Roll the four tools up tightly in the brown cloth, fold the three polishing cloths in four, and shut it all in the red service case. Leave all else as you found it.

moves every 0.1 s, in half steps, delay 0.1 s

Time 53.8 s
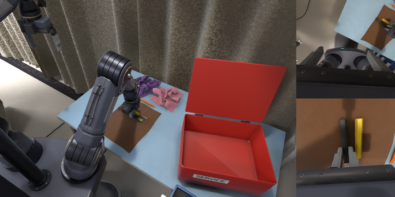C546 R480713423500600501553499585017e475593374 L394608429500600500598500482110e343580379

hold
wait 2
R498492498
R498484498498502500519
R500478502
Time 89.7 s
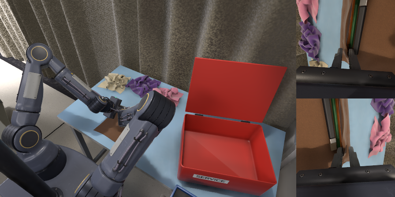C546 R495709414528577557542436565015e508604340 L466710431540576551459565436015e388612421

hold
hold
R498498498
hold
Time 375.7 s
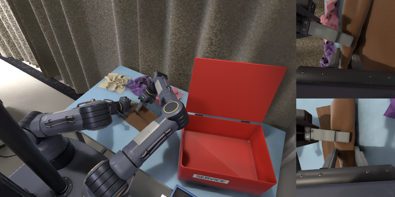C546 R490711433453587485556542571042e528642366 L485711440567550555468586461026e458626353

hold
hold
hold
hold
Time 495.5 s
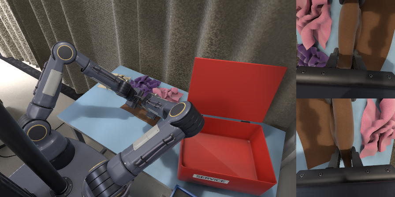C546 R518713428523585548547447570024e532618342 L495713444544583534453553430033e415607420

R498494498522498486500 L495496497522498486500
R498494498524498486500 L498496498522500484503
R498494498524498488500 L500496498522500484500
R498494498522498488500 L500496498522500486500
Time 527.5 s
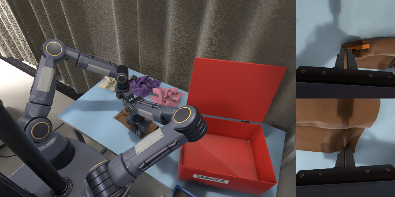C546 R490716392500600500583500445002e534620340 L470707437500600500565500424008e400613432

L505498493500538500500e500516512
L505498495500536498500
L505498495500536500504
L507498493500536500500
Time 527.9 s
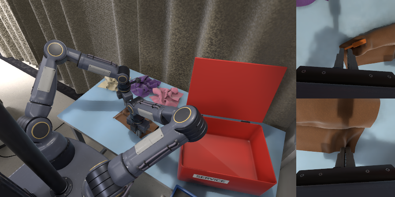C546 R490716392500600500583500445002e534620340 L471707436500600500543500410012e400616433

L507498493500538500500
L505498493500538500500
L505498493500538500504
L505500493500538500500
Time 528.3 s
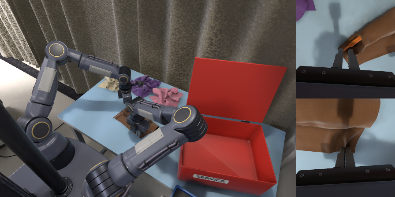C546 R490716392500600500583500445002e534620340 L473707435500600500517500401016e401617434

L505500493500538500500
L505498493500536500500
L505498493500536500503
L505498493500536500500e502516510
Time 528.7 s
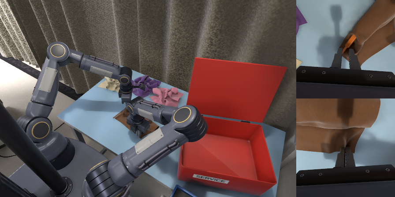C546 R490716392500600500583500445002e534620340 L474707434500600500490500400019e401619435

L505498493500538498500
L505500495500536498500
L505500495500536500503
L505498493502536500500
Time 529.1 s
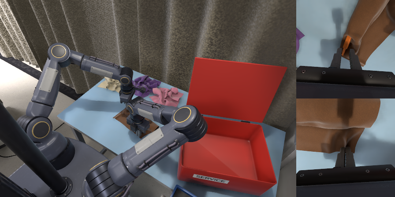C546 R490716392500600500583500445002e534620340 L475707433500600499465499406022e402621437

L505498493502534500500
L503498495500524500500
L502498498500516500500
L500498498
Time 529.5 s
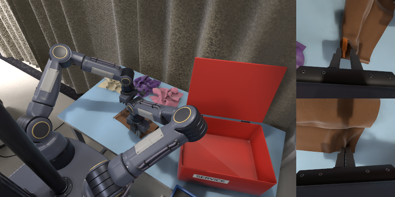C546 R490716392500600500583500445002e534620340 L476707432500600500447500415022e402622437

hold
hold
hold
L500504498
L502508500
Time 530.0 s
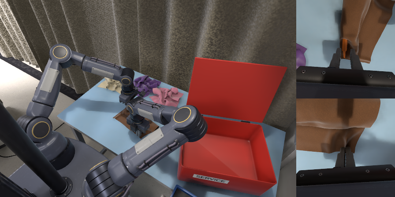C546 R490716392500600500583500445002e534620340 L476707432500600500444500417022e403622437

L504514499
L504516501
L500518500
L500516498
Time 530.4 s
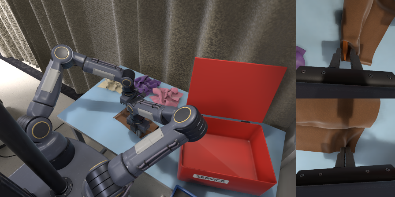C546 R490716392500600500583500445002e534620340 L477710432500600500444500417022e404624437

L498512498
L500508498
hold
hold
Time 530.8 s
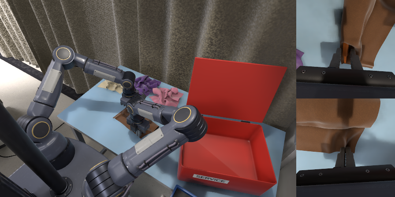C546 R490716392500600500583500445002e534620340 L477713432500600500444500417022e405625438

hold
L498498500500500500497
hold
L498500498
hold
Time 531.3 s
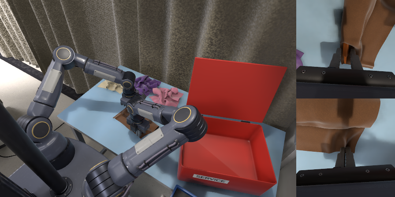C546 R490716392500600500583500445002e534620340 L477713432500600500444500417022e405625438

L498500498500500500497
hold
hold
hold
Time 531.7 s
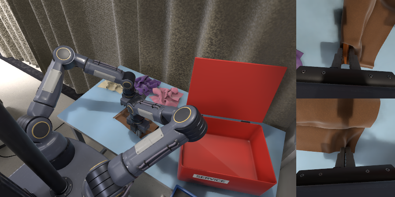C546 R490716392500600500583500445002e534620340 L477713432500600500444500417016e405625438

L500498498500500500497
hold
L500498498500500500497
hold
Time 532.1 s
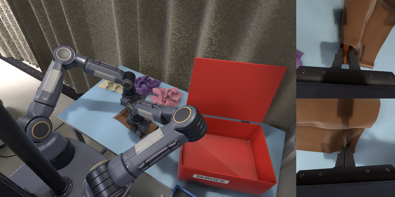C546 R490716392500600500583500445002e534620340 L477713432500600500444500417014e405625438

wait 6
L496498501
hold
L492496503
L490496504
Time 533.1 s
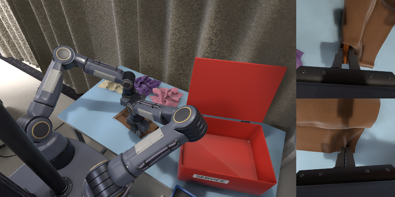C546 R490716392500600500583500445002e534620340 L477713433500600500444500417014e404625438

L489494506
L490496504e489506506
L490496504
L489498504
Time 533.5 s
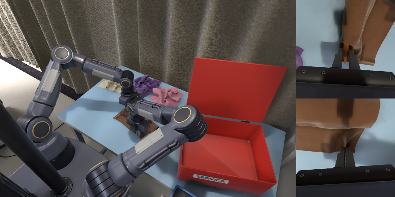C546 R490716392500600500583500445002e534620340 L475712434500600500444500417014e402625438

L489498506
L489498506
L489498506
L489498506
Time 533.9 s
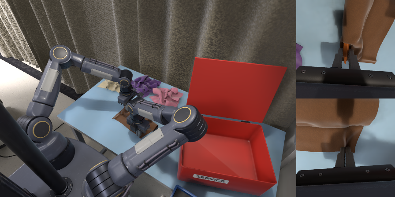C546 R490716392500600500583500445002e534620340 L473712435500600500444500417014e400625439

L489498504
L489498506
L489498506
L489498506
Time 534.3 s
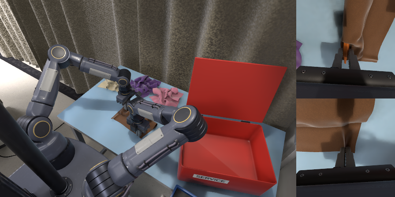C546 R490716392500600500583500445002e534620340 L471712437500600500444500417014e398624439

L489498504
L489498504
L489498504
L489498506
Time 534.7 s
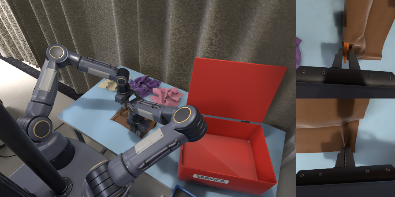C546 R490716392500600500583500445002e534620340 L469712438500600500444500417014e396624439

L489498506
L489498506
L489496504
L489496506
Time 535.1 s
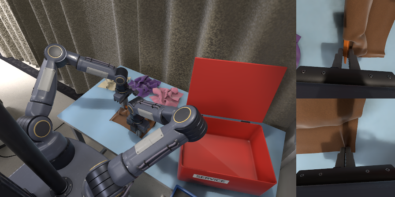C546 R490716392500600500583500445002e534620340 L467711439500600500444500417014e394623439

L489498506
L489498506
L489498504
L490498504
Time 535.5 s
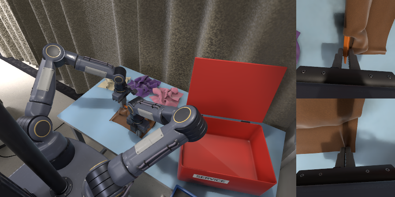C546 R490716392500600500583500445002e534620340 L465711441500600500444500417014e392623439

L491498506
L489498506
L489498506
L492498503
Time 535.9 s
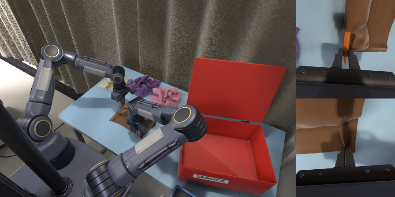C546 R490716392500600500583500445002e534620340 L463711442500600500444500417014e391622439

L496498501
hold
L498498498
hold
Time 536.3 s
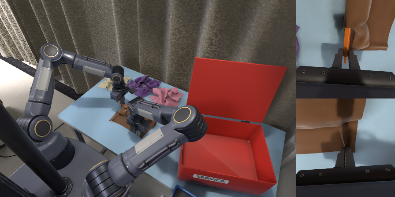C546 R490716392500600500583500445002e534620340 L462711442500600500444500417014e390622439

hold
hold
hold
hold
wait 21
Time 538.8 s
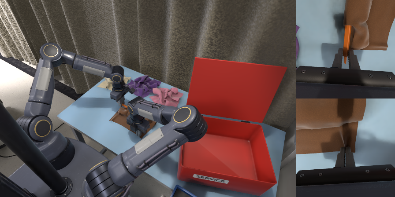C546 R490716392500600500583500445002e534620340 L462711442500600500444500417014e390622439

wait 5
L496498501
L494498501
L492498503
L490498504
L489498506500498498500
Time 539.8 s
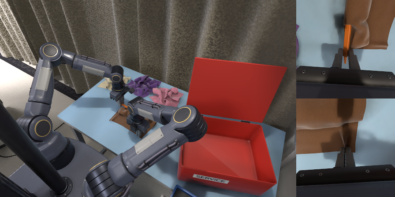C546 R490716392500600500583500445002e534620340 L461711443500600500444500417014e389622439

L489500506
L489500506
L489498506
L489498506
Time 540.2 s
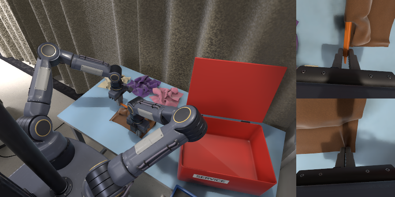C546 R490716392500600500583500445002e534620340 L459711444501600500445500417014e387622439

L489498506
L487498506
L487498506
L489498504e490506504
